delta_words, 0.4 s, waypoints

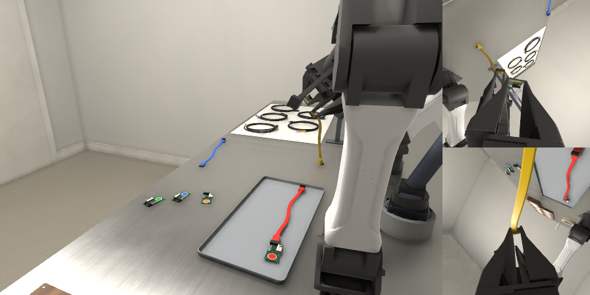R 240 200 774, -85 35 -39, 52 65 -55, 13. L 202 150 724, -2 59 81, -54 -69 49, 24. Camera 1193, -1 35 94, 100 2 0

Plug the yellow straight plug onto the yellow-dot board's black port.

R tipaway 0 close 10 L down 6 near 1 tipnear 1 close 10
